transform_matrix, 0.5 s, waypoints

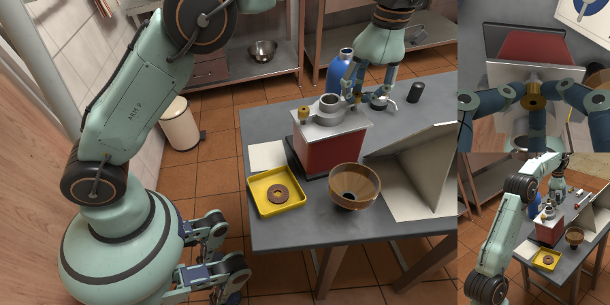R 548 -110 204, -18 5 -98, -62 -78 8, 19, tips 0 -17 145, 15 7 145, -13 12 147. Base. Camera 150 -438 583, 15 66 -73, 89 -41 -20
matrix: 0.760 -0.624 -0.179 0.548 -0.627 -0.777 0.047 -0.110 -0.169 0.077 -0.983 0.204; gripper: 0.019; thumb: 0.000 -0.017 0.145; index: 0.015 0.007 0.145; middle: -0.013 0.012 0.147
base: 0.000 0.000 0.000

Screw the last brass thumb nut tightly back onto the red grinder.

matrix: 0.423 -0.887 -0.184 0.546 -0.898 -0.438 0.048 -0.110 -0.123 0.145 -0.982 0.204; gripper: 0.004; thumb: 0.000 -0.002 0.138; index: -0.004 0.003 0.138; middle: 0.005 -0.007 0.132
